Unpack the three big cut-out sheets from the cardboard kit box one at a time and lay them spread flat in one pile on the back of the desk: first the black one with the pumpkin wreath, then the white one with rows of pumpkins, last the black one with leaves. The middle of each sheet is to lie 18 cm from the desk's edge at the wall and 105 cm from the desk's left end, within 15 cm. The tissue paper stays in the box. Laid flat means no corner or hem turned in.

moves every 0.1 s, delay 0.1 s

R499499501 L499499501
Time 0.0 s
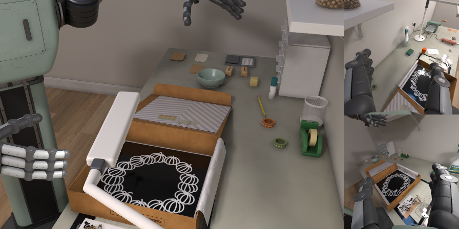C534 R442605387581523555554510416126t500425645i523574647m500574647r477574647e323614383 L530572482535545418407511466126t500576645i523426647m500426647r477426647e454544600

R499502500 L499502501
R499509500e500509500 L498509500e501509500
R498517500e500518500 L498517500e501518499
R498523501e500523500 L499522500e501523500
R499524500e500523501 L499524501e502523500
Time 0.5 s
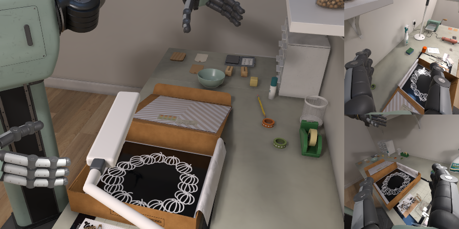C534 R442611386581523555554510416126t500425645i523574647m500574647r477574647e323618383 L530578482535545418407511466126t500576645i523426647m500426647r477426647e454548600

R499524501e500522501 L498523501e501522500
R499519501e501521500 L499519501e501520499
R499513501e502518498 L499513501e500518499
R499505500
hold
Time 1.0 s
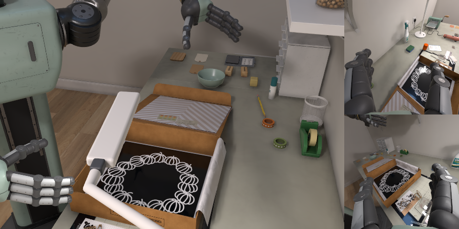C534 R442621387581523555554510416126t500425645i523574647m500574647r477574647e323630383 L530589482535545418407511466126t500576645i523426647m500426647r477426647e454560600

hold
hold
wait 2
Li500495498r500495498
Li500485492r500485492
Li500483491r500483491
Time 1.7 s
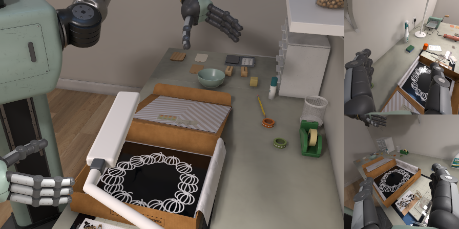C534 R442621386581523555554510416126t500425645i523574647m500574647r477574647e323630382 L530588482535545418407511466126t500576645i523425646m500426647r477425646e454560600

Li500477486r500477486
hold
Li500489492r500489492
hold
hold
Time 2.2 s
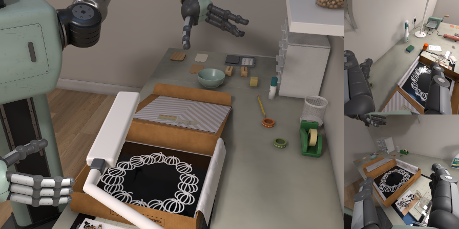C534 R442621386581523555554510416126t500425645i523574647m500574647r477574647e323630382 L530588482535545418407511466126t500576645i523400632m500426647r477400632e454560600

L499507496501498501500e510506500
L499516490502495503500e520512500
L499526483503491504500e532515495
L500534478504488505500e538506488
L500539475504486507500e539489477
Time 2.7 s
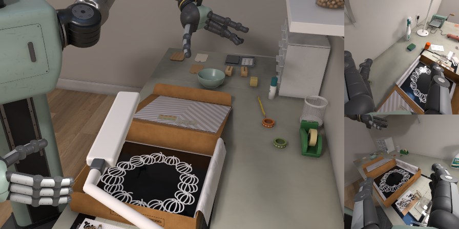C534 R442621386581523555554510416126t500425645i523574647m500574647r477574647e323630382 L530593479538547420408509461126t500576645i523398629m500426647r477398629e461565599

L499542474505485508500e544482468
L498543473505485507500e552489461
L499541475504485507500e555499456
L498534480504488506500
L497525486503491504500
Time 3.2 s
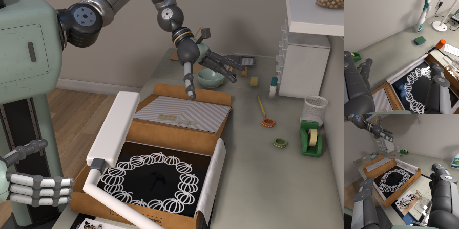C534 R442621386581523555554510416126t500425645i523574647m500574647r477574647e323630382 L531618464551560438422501437126t500576645i523398629m500426647r477398629e487560582

L496521488503491504500
L496519489503491504500
L496518491503492504500e527513466
L496516493502492504500e517497469
L496514493502493503500e508479467
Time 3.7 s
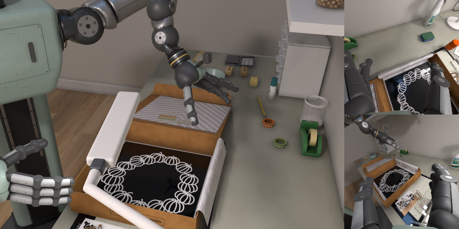C534 R442621386581523554554510416126t500425645i523574647m500574647r477574647e323630383 L529631457555568451434499425126t500576645i523398629m500426647r477398629e505567563

L494515492502493503500
L490520490503490505500
L486524487504487507500
L482527486505486508500
L480527487505485508500e496484428
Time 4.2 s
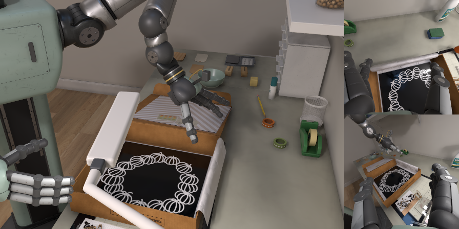C534 R442621387581523554554510416126t500425645i523574647m500574647r477574647e323630383 L526641451556575464448498414126t500576645i523398629m500426647r477398629e506550538

L479523491505486507500e499499440
L480519494504487507500e501507454
L483514497503490505500e501509468
L488508498502493503500e502508480
L494504500501496502500
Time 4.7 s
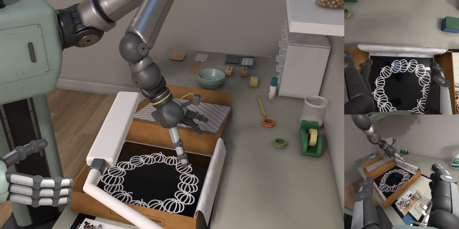C534 R442621386581523555554510416126t500425645i523574647m500574647r477574647e323630383 L515654446552584484470500404126t500576645i523398629m500426647r477398629e505548509

hold
L499500501
hold
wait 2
L500498501
hold
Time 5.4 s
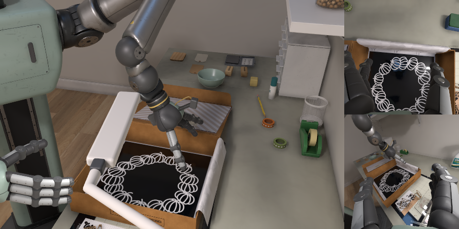C534 R442621386581523555554510416126t500425645i523574647m500574647r477574647e323630383 L514655446551585486474500404126t500576645i523398629m500426647r477398629e505549507

hold
L499499501
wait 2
L501504501500500503500
L503509500501501506500
L505516499502501509500
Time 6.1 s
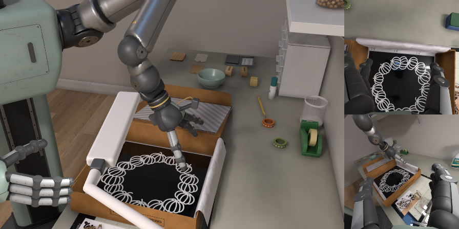C534 R442621386581523555554510416126t500425645i523574647m500574647r477574647e323630383 L514656446549586487474500404126t500576645i523398629m500426647r477398629e506550508

L506521498503500512500
L507526498504500514500
L508528498504500516500
L509528498504501516500
L509528498504501516500
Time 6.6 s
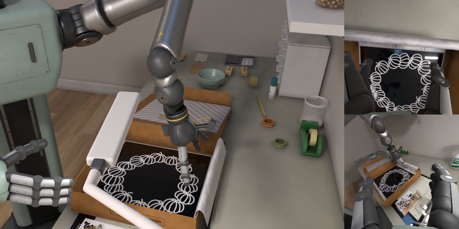C534 R442621386581523555554510416126t500425645i523574647m500574647r477574647e323630383 L518669445526596493473500404126t500576645i523398629m500426647r477398629e511558511

L507529498503500514500
L505529499503500510500e506521488
L502523500502500506500
L500515500
L499507500
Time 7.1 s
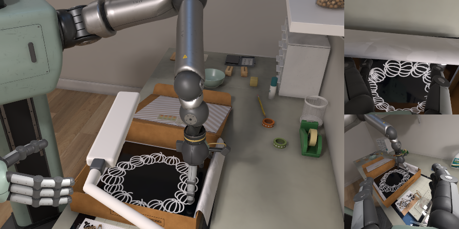C534 R442621386581523555554510416126t500425645i523574647m500574647r477574647e323630383 L520684443506600498473500404126t500576645i523398629m500426647r477398629e514568507

hold
hold
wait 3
L499501501
L499503501
L500505501
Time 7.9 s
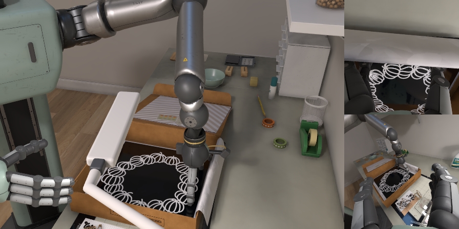C534 R442621386581523555554510416126t500425645i523574647m500574647r477574647e323630383 L520686443507600498473500404126t500576645i523398629m500426647r477398629e514569506

L500505501
L499499501
hold
hold
hold
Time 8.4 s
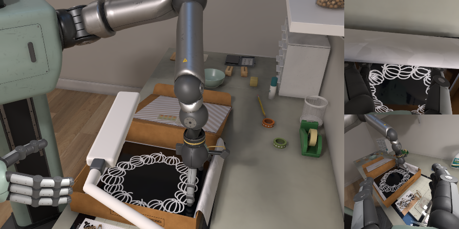C534 R442621386581523555554510416126t500425645i523574647m500574647r477574647e323630383 L520686443507600498473500404126t500576645i523398629m500426646r477398629e514570506

hold
hold
L500500501
hold
L500501501
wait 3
Lt500497500m500504500
Lt500493500m500507500
Lt500490500m500510500
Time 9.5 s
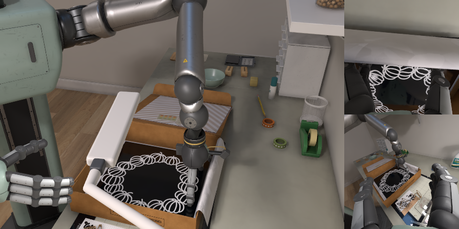C534 R442621386581523555554510416126t500425645i523574647m500574647r477574647e323630383 L520686444507600498472500404126t500576645i523398629m500426646r477398629e514570506

L500501501t500493502m500508503
Lt500483504i500503503m500526504r500503503
Lt500472504i500506505m500542502r500506505
Lt500469504i500506505m500547500r500506505
Lt500475502i500506505m500538499r500506505
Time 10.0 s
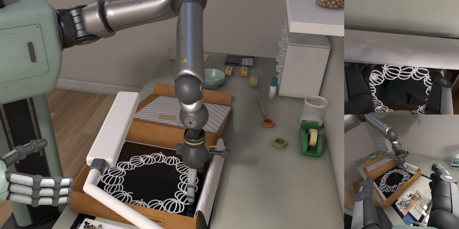C534 R442621386581523555554510416126t500425645i523574647m500574647r477574647e323630383 L520686444507600498473500404105t500564647i523400631m500441649r477400631e514569506

Lt500483499i500506505m500524497r500506505
Lt500485497i500506505m500514496r500506505
Lt500484496i500506505m500509496r500506505
L499505503m500504498
Lm500503499
